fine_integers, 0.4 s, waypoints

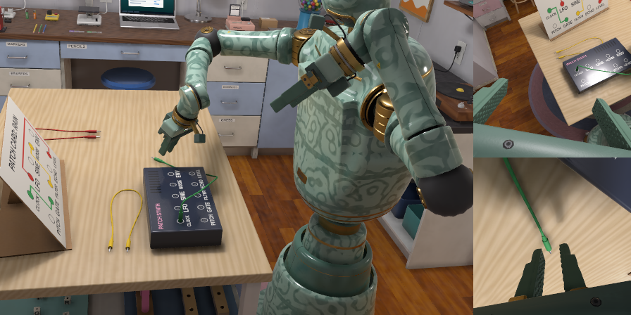R 477 -225 861, 27 -31 -91, 77 64 1, 21. L 360 287 1228, 63 -27 -73, -62 -74 -26, 110. Base. Camera 762 1135 1604, -31 -82 -48, -95 29 10
47744,-22547,86101,11716,24790,-2332,2076,35961,28716,122791,26930,-11316,11487,11000,0,0,0

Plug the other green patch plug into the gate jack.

49020,-25880,81276,10928,24315,-2795,2077,35962,28721,122795,26928,-11312,11478,11000,-5,-11,-2
